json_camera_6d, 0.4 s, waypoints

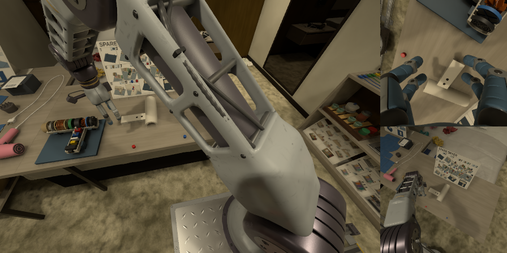R -346 -54 609, 0 63 78, -66 -58 47, 70, tips 19 -44 147, 18 43 147, -18 42 147, -18 -42 147. Base. Camera 559, 0 -63 -78
{"arm": {"position": [-0.346, -0.054, 0.609], "rotation": [-0.747, 0.517, -0.418, -0.665, -0.584, 0.466], "gripper": 0.070, "thumb": [0.019, -0.044, 0.147], "index": [0.018, 0.043, 0.147], "middle": [-0.018, 0.042, 0.147], "ring": [-0.018, -0.042, 0.147]}, "base": [0.000, 0.000, 0.000]}

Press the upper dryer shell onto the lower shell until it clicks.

{"arm": {"position": [-0.277, -0.072, 0.706], "rotation": [-0.979, 0.160, -0.128, -0.205, -0.762, 0.615], "gripper": 0.066, "thumb": [0.019, -0.042, 0.146], "index": [0.018, 0.040, 0.147], "middle": [-0.018, 0.041, 0.147], "ring": [-0.018, -0.041, 0.147]}, "base": [0.000, 0.000, 0.000]}
